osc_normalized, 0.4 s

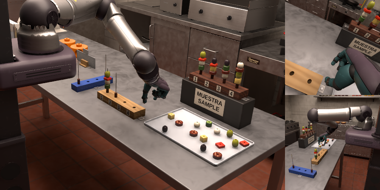R 452 -81 77, -4 31 -95, 99 11 -1, 23, tips 15 20 124, 15 74 126, 7 43 73, -10 40 65, -21 39 57. Base. Camera -319 -1090 657, 54 74 -41, 82 -57 5

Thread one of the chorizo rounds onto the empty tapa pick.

[0.209, -0.486, -0.056, -0.112, -0.021, 0.004, 0.51, 0.000, 0.000, 0.000, 0.000, 0.000, 0.000, 0.000, 0.000, 0.000, 0.000, -0.001, 0.007, -0.001, 0.000, 0.006, 0.000, 0.000, 0.000]
